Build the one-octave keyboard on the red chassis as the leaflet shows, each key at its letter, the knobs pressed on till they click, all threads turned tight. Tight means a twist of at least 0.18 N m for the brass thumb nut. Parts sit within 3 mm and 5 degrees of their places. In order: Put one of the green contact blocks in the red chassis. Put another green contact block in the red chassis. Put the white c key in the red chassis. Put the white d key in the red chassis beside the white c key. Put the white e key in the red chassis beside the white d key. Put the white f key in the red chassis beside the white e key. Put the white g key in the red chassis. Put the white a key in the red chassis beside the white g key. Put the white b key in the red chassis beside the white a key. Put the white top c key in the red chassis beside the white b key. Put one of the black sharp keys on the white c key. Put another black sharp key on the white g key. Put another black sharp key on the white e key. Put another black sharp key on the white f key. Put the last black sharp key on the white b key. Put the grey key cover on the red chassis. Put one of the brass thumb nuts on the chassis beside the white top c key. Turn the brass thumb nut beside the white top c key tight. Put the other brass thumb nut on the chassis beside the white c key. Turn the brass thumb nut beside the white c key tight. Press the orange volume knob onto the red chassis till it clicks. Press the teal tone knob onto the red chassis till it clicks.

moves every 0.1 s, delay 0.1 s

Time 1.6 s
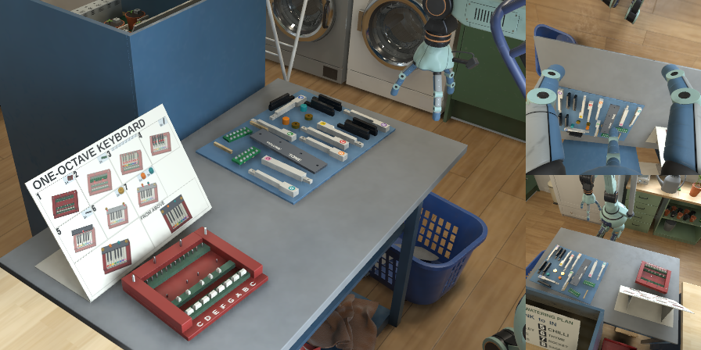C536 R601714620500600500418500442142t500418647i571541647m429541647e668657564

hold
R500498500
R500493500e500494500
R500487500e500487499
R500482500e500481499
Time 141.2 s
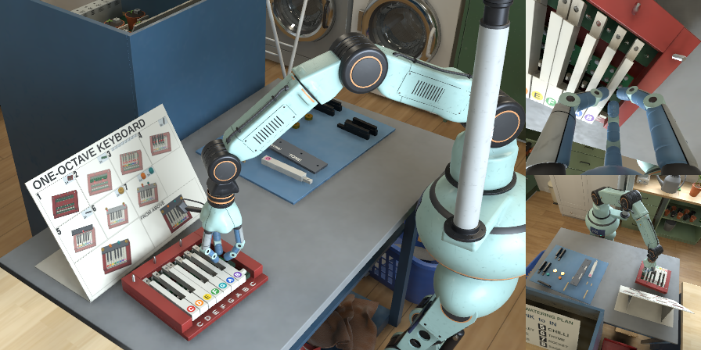C536 R478775543498600496567505574017t500483647i514508647m486508646e549664569

hold
R500499500i501500500
R500496500
R500492500
R500487500
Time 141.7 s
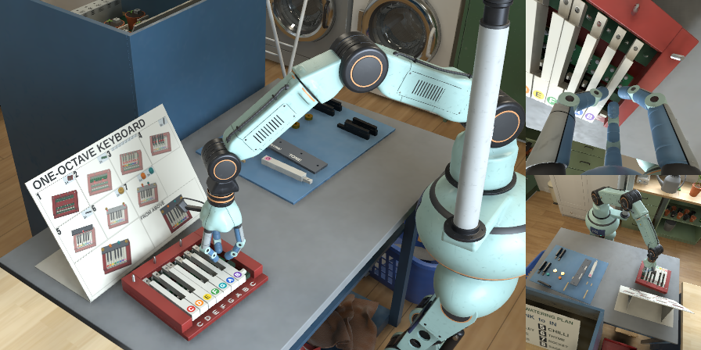C536 R478773543498600496567505574018t500483647i515508647m486508646e550663569

R503487506t500490500i509505500m491505500
R507491515
R512496528501499500500
R516498541
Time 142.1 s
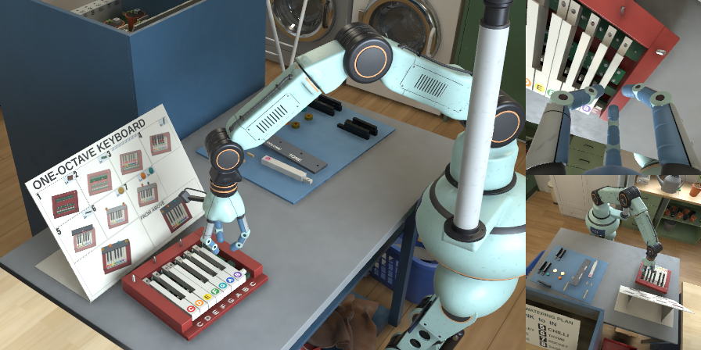C536 R481769550497600496567505574036t500474647i522513647m478513646e552657573

R520499549501499499500
R522500554
R523500554501499499500
R523500554
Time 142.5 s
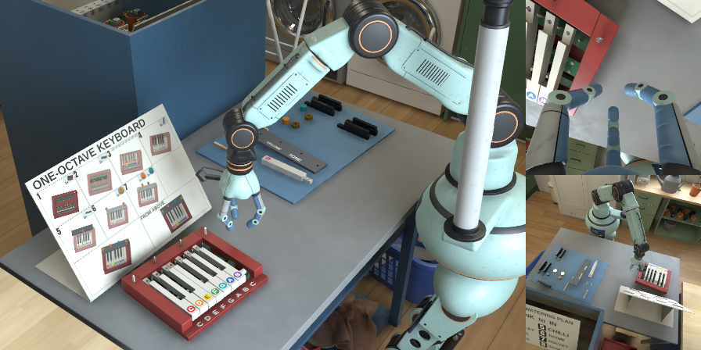C536 R490769572498600497566504575038t500473647i524513647m477513647e557648584

R523500555501498499500
R522500555
R522500554501499499500
R523500554501499499500
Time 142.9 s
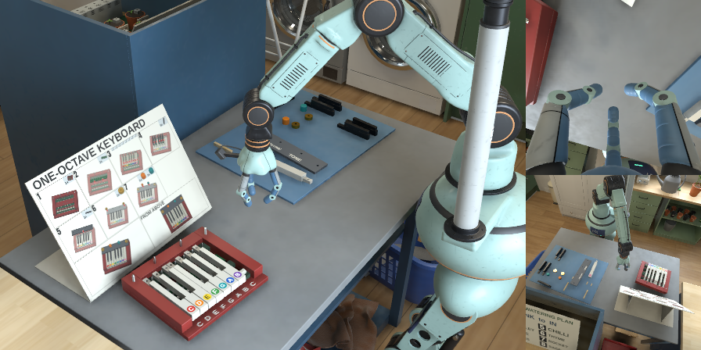C536 R500769596499600497564503577038t500473647i524513647m477513647e562643596

R523500554502499500500
R522500554502499500500
R522501554501499499500
R522500554501498499500
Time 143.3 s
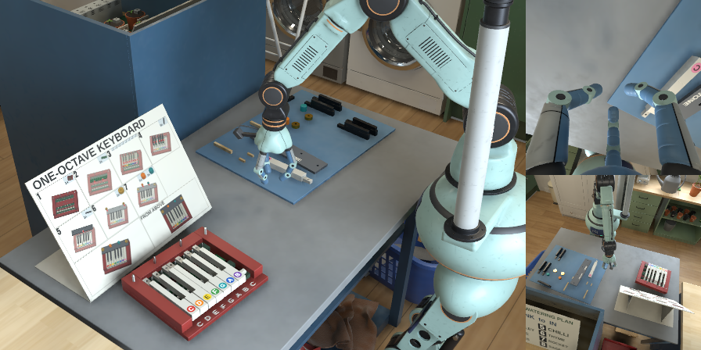C536 R510769619499600498563502578038t500473647i524513647m477513647e567640608

R521502552
R520506548501499499500
R516512537
R510517524
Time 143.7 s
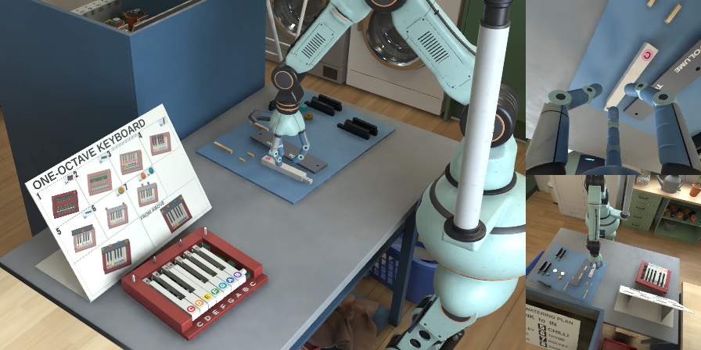C536 R519772640500600498561501579038t500473647i524513647m477513647e570641619

R504517512
R501513504501500500500
R500507500
hold
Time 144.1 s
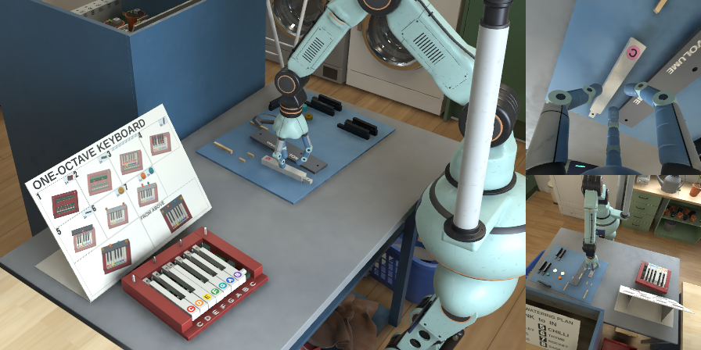C536 R520777643500600499562501579038t500473647i524513647m477513647e568644621

hold
hold
R501501501
R501503501500499500500
R500504501
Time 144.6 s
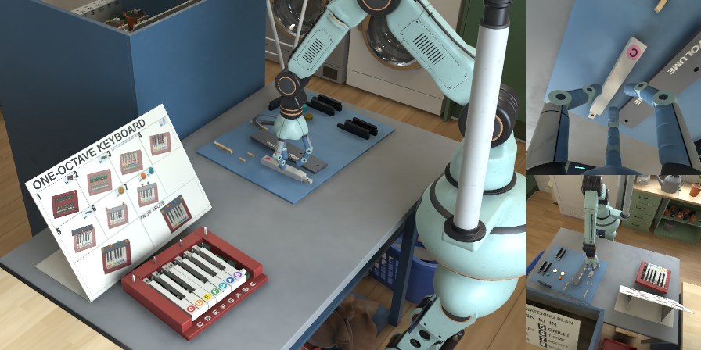C536 R520778643500600499561501579038t500473647i524513647m477513647e567645621

R500504500
R500504500
R500504500
hold
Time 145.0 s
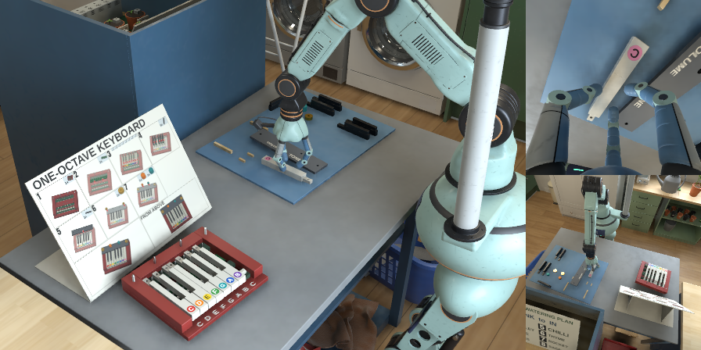C536 R520780643500600499561501579038t500473647i524513647m477513647e567646622

R500501500
Rt500505500i495497500m504498500
hold
Rt500505500i495497500m504498500
Rt500505500i495497500m504497500
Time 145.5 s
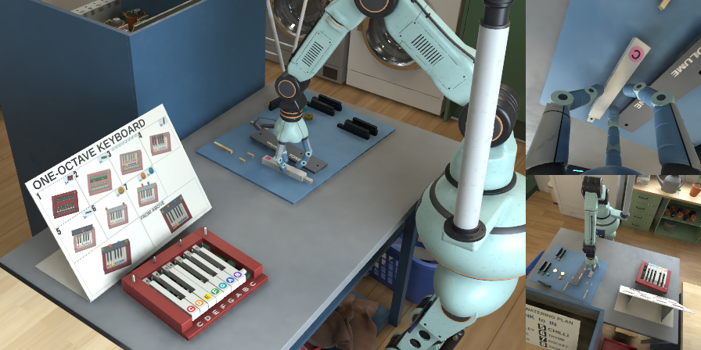C536 R520780643500600499561501579031t500477647i520511647m480512647e566646622

Rt500500499i494497499m504497500
Rt500499500i494496499m504497500
Ri494496499m505497499
Ri495497500m505497500
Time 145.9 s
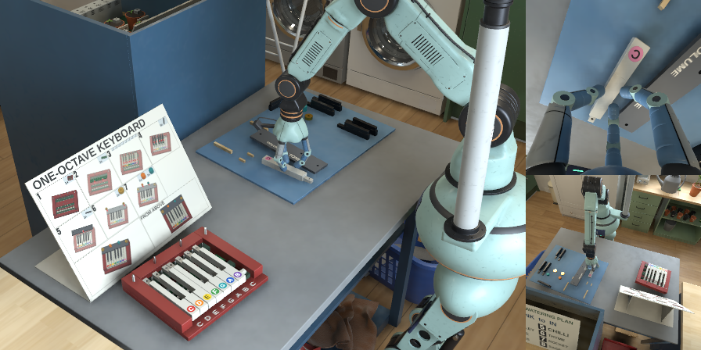C536 R520780643500600499561501579024t500476647i515509647m483510647e566646622

Ri495497500m505497500
Ri495496500m504497500
Ri494496499m505496499
Ri494495499m505496499
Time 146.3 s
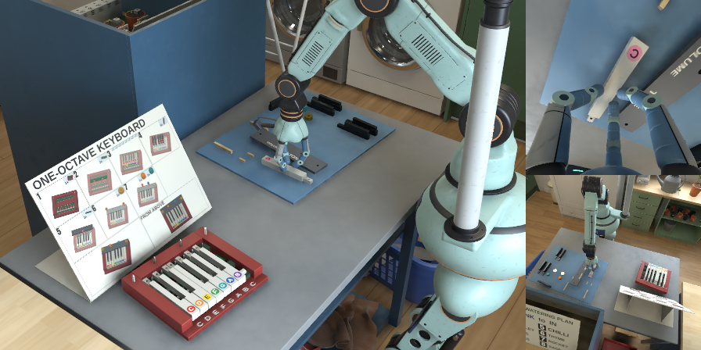C536 R520780643500600499561501579019t500475647i511507648m488508647e567646622

Ri494495498m505496499
Rt500502499i494495499m505497500
Rm505497500
Rm505496499
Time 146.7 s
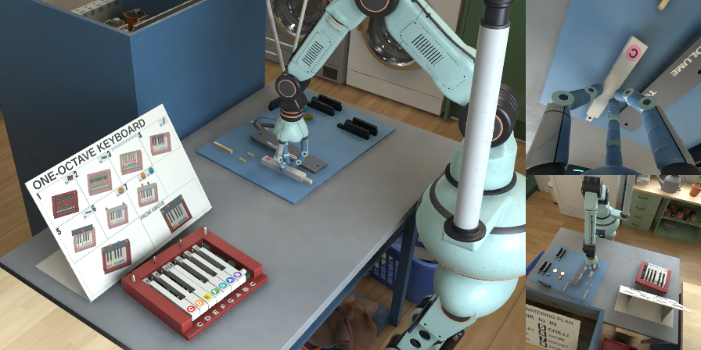C536 R520780643500600499561501579014t500474648i507505648m492505647e567645622

Rt500508497i493494494m506496495
Rt500510497i490493493m509495494
Rt500510497i489493493m509495494
R500499500i489493493m510494494
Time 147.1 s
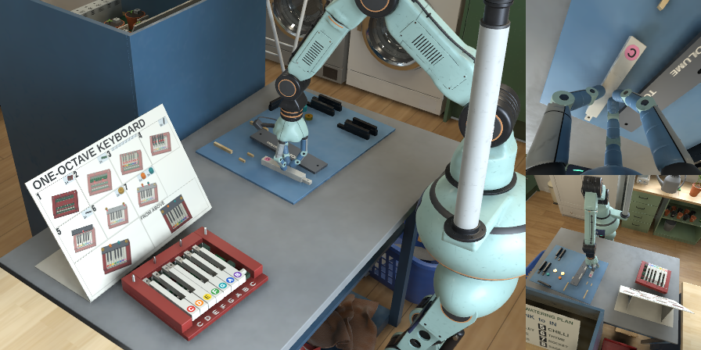C536 R520779643499600499561501579008t500478646i505504647m493504647e567645622

R500494500t500509497i488492492m511493493
R500487500t500510496i487492491m512493492
R500482500t500511496i486491491m513493492
R500485500t500512495i485491490m514492491
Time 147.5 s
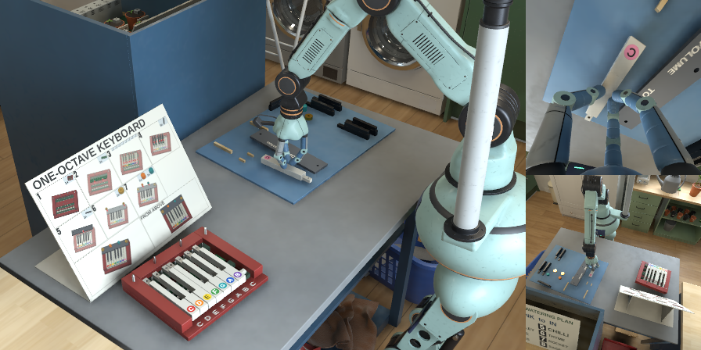C536 R520776643499600499561501579008t500478647i505503647m494503646e569642621

R500490500t500513494i484490489m515492490
R500495500t500514494i483490488m516491489
hold
hold
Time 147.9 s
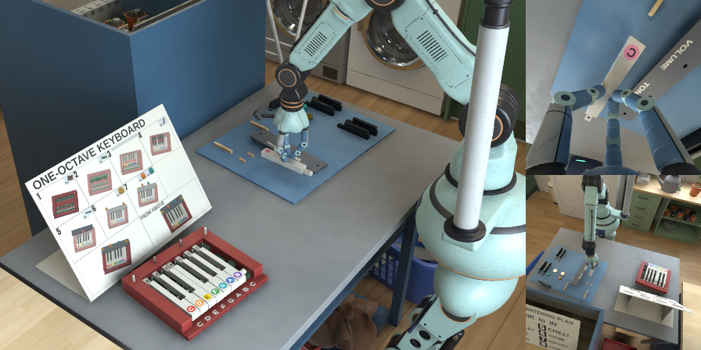C536 R520772643500600499561501579007t500478647i505503647m494503646e570641620

hold
R499497498501498500500
R498493494501495500500
R494486484500487500500
R490480475500479500500
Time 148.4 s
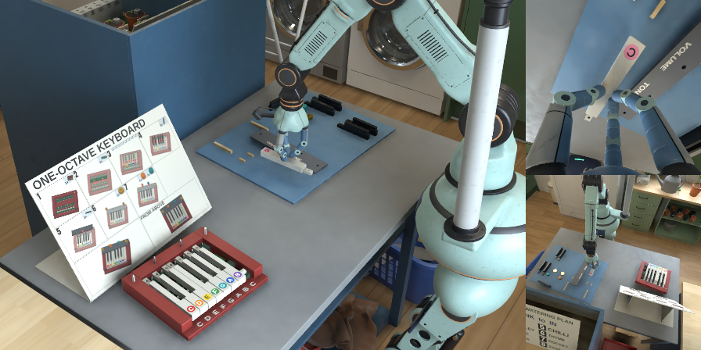C536 R519770641500600500556500583007t500478647i505503647m494503646e571639617

R487480468500472499500
R485483463500468499500
R484490462500467499500
R484496462500466499500
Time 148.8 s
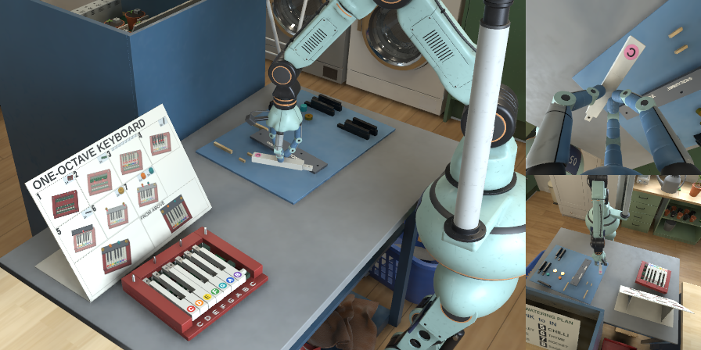C536 R513762627500600501516499599007t500478647i505503647m494503646e571636609

R483500461500466499500
R483500461499466500500
R484500461499466500500
R484500461500466499500
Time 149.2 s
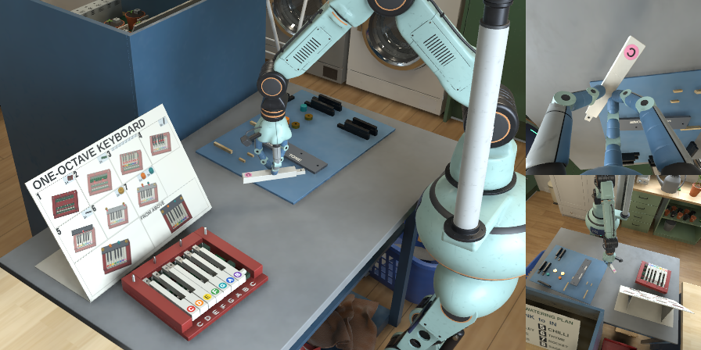C536 R506762610501600501465499594007t500478647i505503647m494503646e567638601

R484500462500467499500
R484500461499467499500
R484500461499466499500
R484500461499466499500
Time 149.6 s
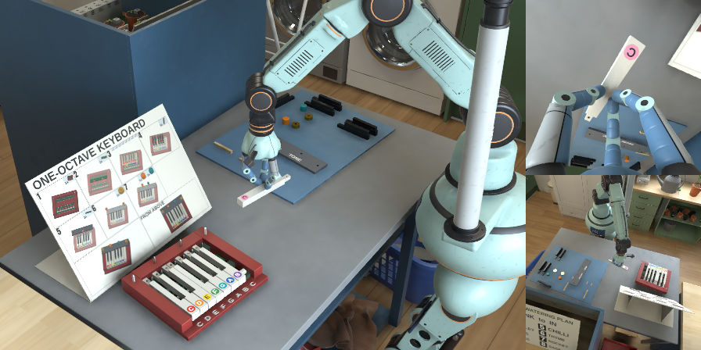C536 R499762593502600502424500565007t500478647i505503647m494503646e563641592

R484500462499467499500
R484500462499466499500
R484500462499466499500
R484500461499467499500
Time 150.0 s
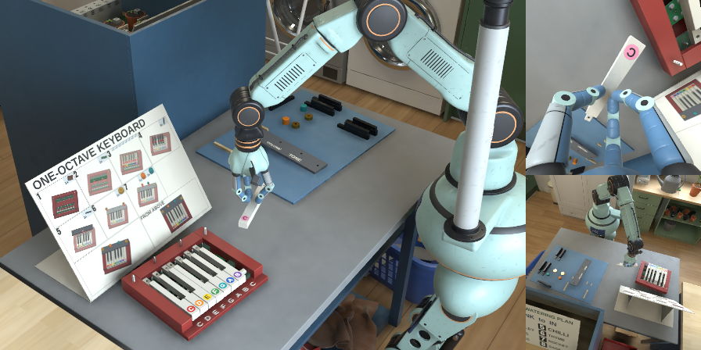C536 R492762576503600502402502519007t500478647i505503647m494503646e559646584

R484500461499467499500
R484500462499466499500
R484500462498466499500
R484501461498466499500
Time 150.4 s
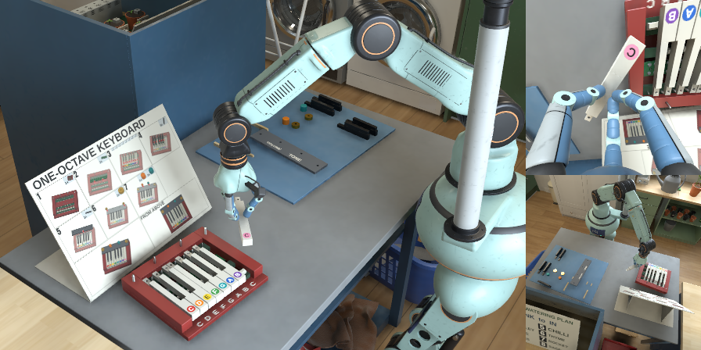C536 R485761559504600502405504469007t500478647i505503647m494503646e554653575

R485503463499468499500
R486507467499472500500
R490514477499480500500
R494519487499488500500
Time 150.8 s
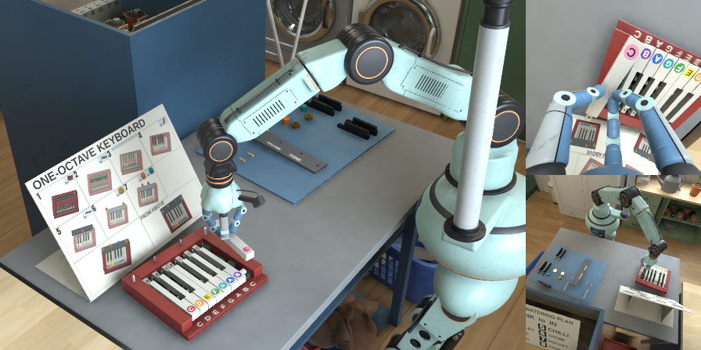C536 R479764544504600502428505431007t500478647i505503647m494503646e550663567

R497516495
R499510498500499500500
hold
R500501500
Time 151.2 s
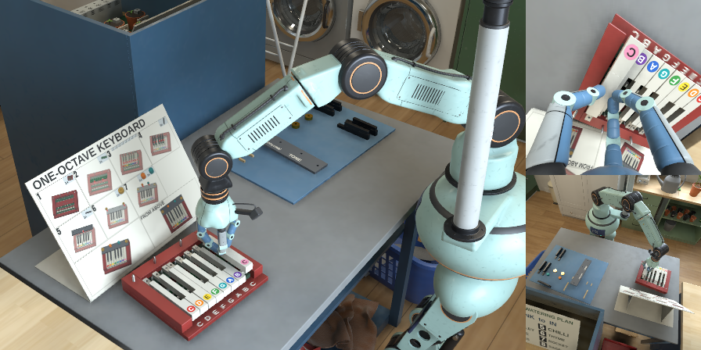C536 R478770542505600502433505426007t500478647i505503647m494503646e548667566

R500500501500500501500
hold
hold
R500502500
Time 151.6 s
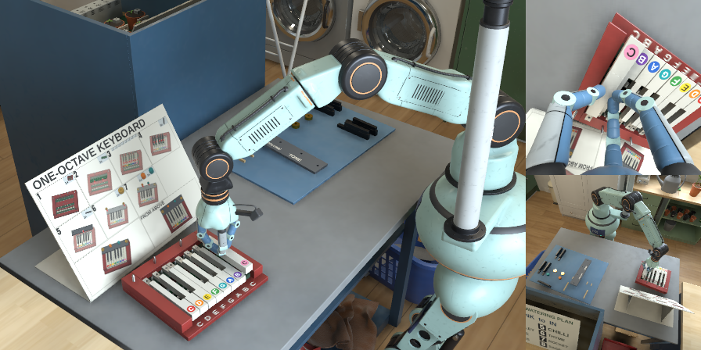C536 R478770542504600502433504426007t500478647i505503647m494503646e549666566

R500503500499500499500
R500503500
R500502500
R500504500
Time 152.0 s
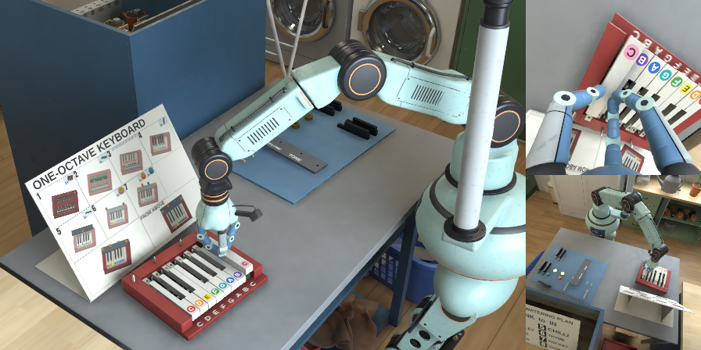C536 R478771542505600501433504426007t500478647i505503647m494503646e548667566

R500506500
R500507500
R500506500
R500505500
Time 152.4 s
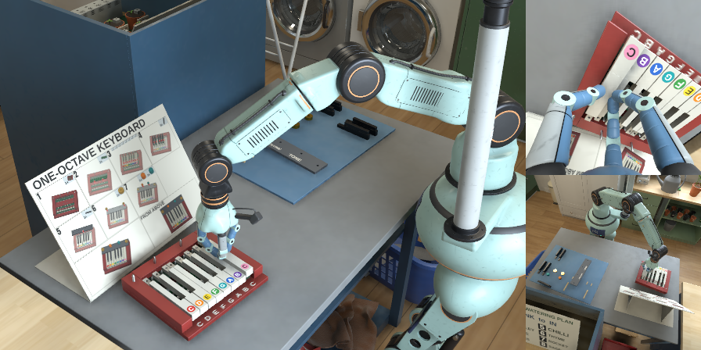C536 R478773542505600501433504426007t500478647i505503647m494503646e548668566

R500503500
hold
hold
R500501500t500513495i486491490m514492491
Rt500507497i497498495m503499496
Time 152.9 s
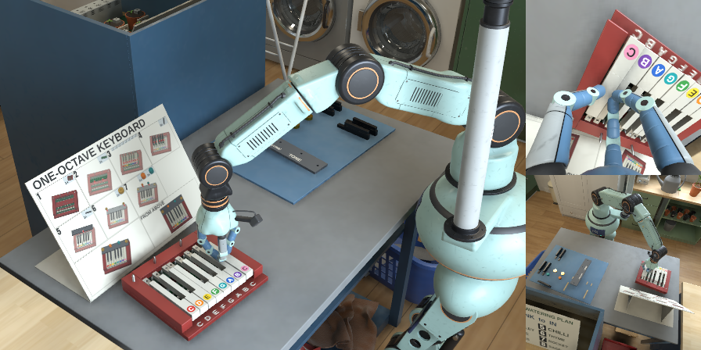C536 R478774542505600501433504426007t500478647i505503647m494503646e547669566

Rt500501499i510505499m491506500
Rt500499500i515508501m486508501
Rt500498500i514507501
hold
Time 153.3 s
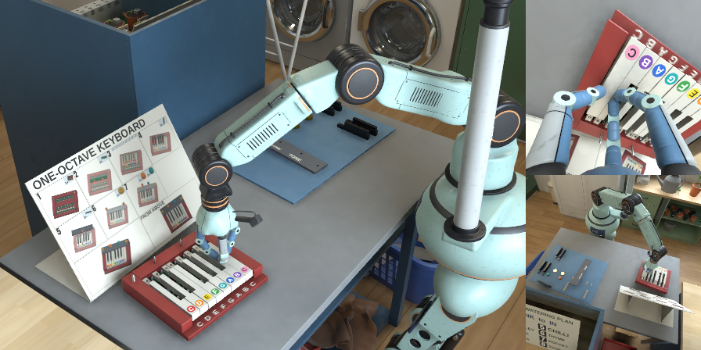C536 R478775542505600501433504426020t500478646i514508646m486508646e547669566

Rm494503501
Rm495503501
R500499500
R500496500m496502501
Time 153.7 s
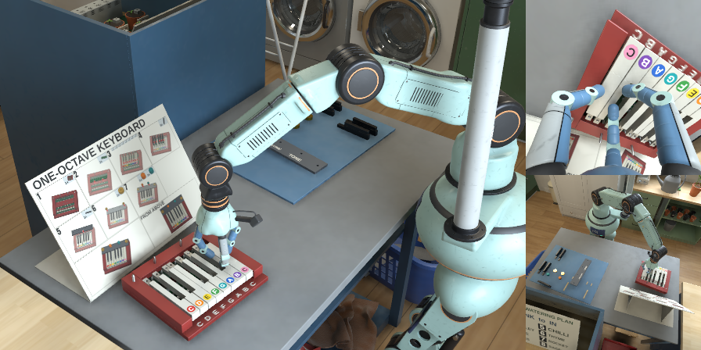C536 R478774542504600501433504426030t500477647i520512646m481511646e547669566

R500492500m498501500
R501486501m501499500
R505486508t500504500i496498500m505497500
R511491518
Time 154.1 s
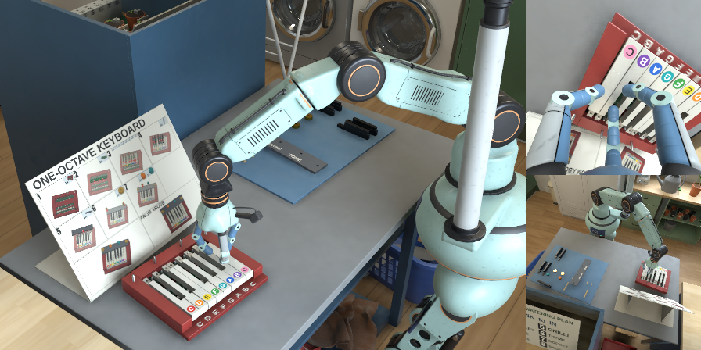C536 R478770543504600501433504426032t500477647i520512646m478512647e549665567

R519497530t500501500i499500500m501500500
R526499542t500504499i495497498m506497498
R531499550t500501500i500499500m501500500
R533499553500499500500t500505498i495497498m506496497
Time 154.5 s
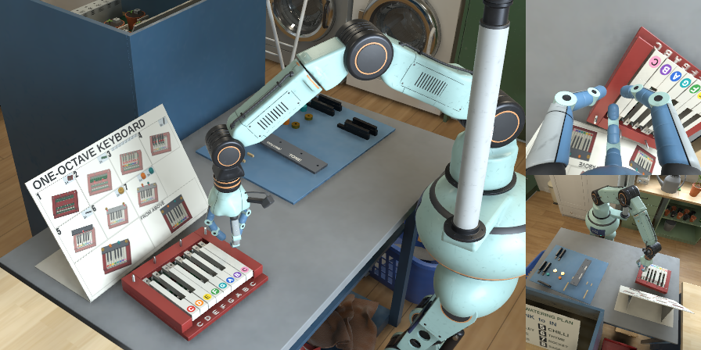C536 R488769557504600501433504426022t500481646i516509646m483510646e554653577

R533500552t500508497i490494496m510494495
R533500552501500500500t500499501i501501501m499500501
R533500552t500496502
R533500552500500500500
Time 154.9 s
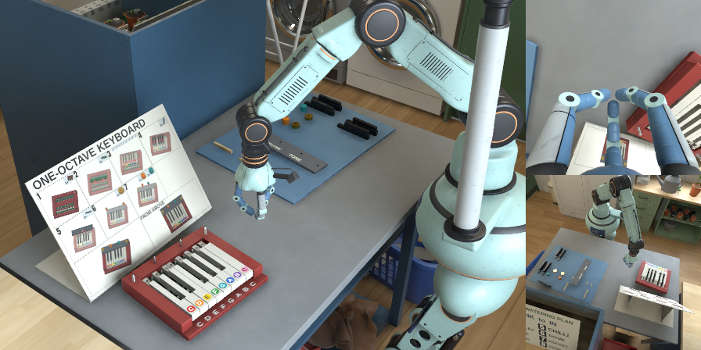C536 R502769580503600501434503425013t500485645i512507645m488507645e562642589

R534500553
R533500552m499501500
R533501553
R533500552
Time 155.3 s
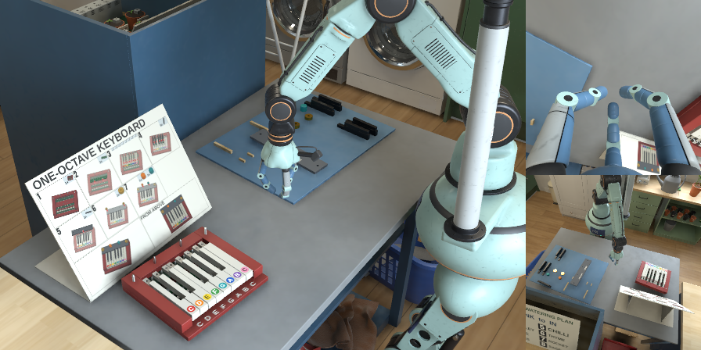C536 R517769603503600500434502425022t500481647i516509646m484509647e569636601

R533500552500500500500
R534500553
R533500553
R532500553501500500500
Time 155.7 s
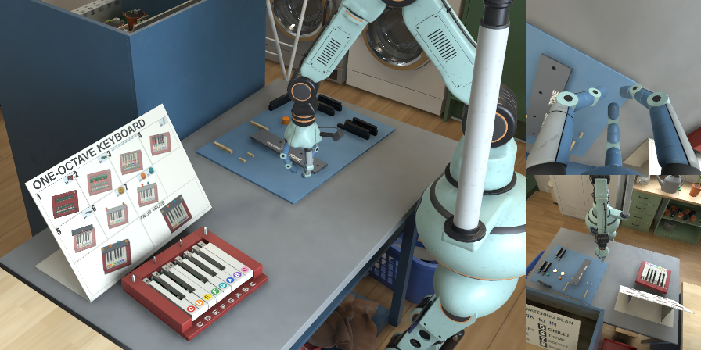C536 R531769626502600500434501425022t500481647i517510646m484509646e577633612

R533500554
R533500553
R533500552
R532500552
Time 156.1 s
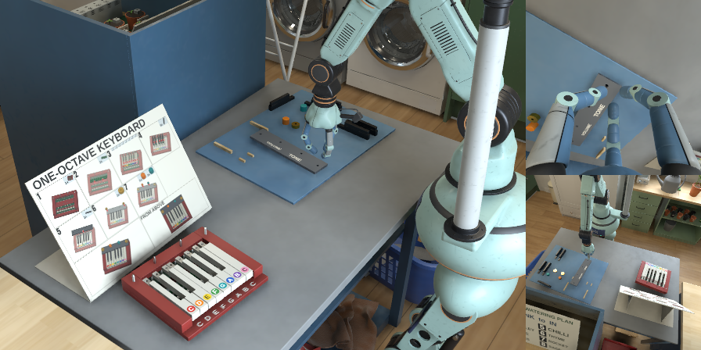C536 R546769649501600500434501425022t500481647i517510646m484510646e584632624

R532500552500500500500
R533500554
R532500553
R533500553
